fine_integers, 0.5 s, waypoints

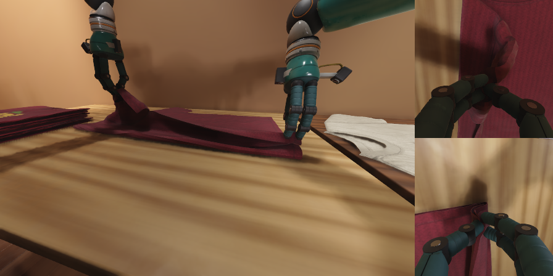R 501 -79 55, -36 1 -93, -93 1 36, 0, tips 0 -8 145, 12 4 147, -12 6 147. L 556 421 129, -4 1 -100, 100 0 -4, 0, tips 0 8 145, 12 -2 146, -12 -5 146. Base. Head 15 22. Camera 186 24 152, 90 24 -37, 26 -97 0
50055,-7949,5516,20150,-20285,-3851,0,0,-817,14503,1152,406,14659,-1152,591,14681,55636,42068,12894,-21998,-22000,312,0,0,805,14495,1152,-221,14619,-1151,-482,14625,0,0,0,2618,3836

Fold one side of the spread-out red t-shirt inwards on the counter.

47953,-7938,6259,20583,-20724,-3083,30,0,1824,12891,1151,-1716,13461,-1152,-1640,13448,48992,42025,15379,-21989,-21994,377,0,0,-1851,12929,1152,1834,13458,-1151,1549,13489,-2,3,0,2623,3832
